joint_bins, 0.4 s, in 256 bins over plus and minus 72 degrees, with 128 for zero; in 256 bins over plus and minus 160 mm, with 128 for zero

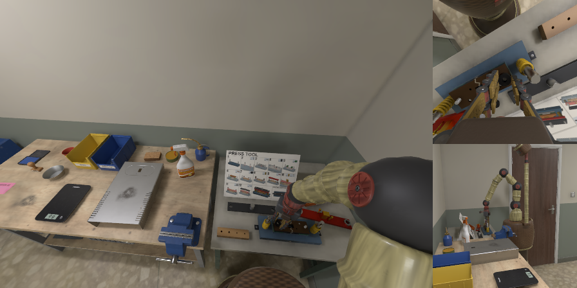R joints 17 -7 40 120 0 27 -168, 375 -101 943, 0 0 -100, 48 88 0, 27. Torso joints 255. Base. Camera 58 195 1752, 73 3 -68, 5 -100 0

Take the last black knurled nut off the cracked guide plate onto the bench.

127 121 121 130 128 140 137 30 128 128 128 128
